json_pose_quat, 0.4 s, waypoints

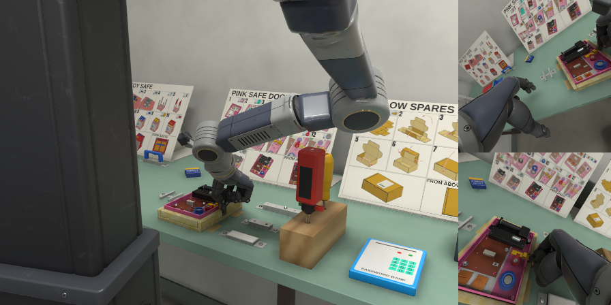R 478 2 33, 10 21 -97, 90 -44 0, 0, tips 21 44 80, 18 46 124, 6 44 74, -10 40 66, -22 39 60. L 428 265 130, 0 0 -100, -98 17 0, 90, tips 15 6 124, 23 -99 125, 6 -99 125, -10 -40 66, -21 -39 59. Base. Camera -414 -250 428, 93 25 -27, 26 -97 -1
{"right": {"position": [0.478, 0.002, 0.033], "rotation": [0.063, -0.842, -0.526, -0.101], "gripper": 0.000, "thumb": [0.021, 0.044, 0.080], "index": [0.018, 0.046, 0.124], "middle": [0.006, 0.044, 0.074], "ring": [-0.010, 0.040, 0.066], "little": [-0.022, 0.039, 0.060]}, "left": {"position": [0.428, 0.265, 0.130], "rotation": [0.002, -0.643, 0.766, 0.002], "gripper": 0.090, "thumb": [0.015, 0.006, 0.124], "index": [0.023, -0.099, 0.125], "middle": [0.006, -0.099, 0.125], "ring": [-0.010, -0.040, 0.066], "little": [-0.021, -0.039, 0.059]}, "base": [0.000, 0.000, 0.000]}

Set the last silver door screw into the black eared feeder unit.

{"right": {"position": [0.482, -0.013, 0.082], "rotation": [0.065, -0.841, -0.527, -0.102], "index": [0.017, 0.048, 0.125], "ring": [-0.010, 0.040, 0.067]}, "left": {"position": [0.428, 0.266, 0.129], "thumb": [0.015, 0.007, 0.124], "middle": [0.006, -0.100, 0.125], "little": [-0.022, -0.039, 0.060]}}
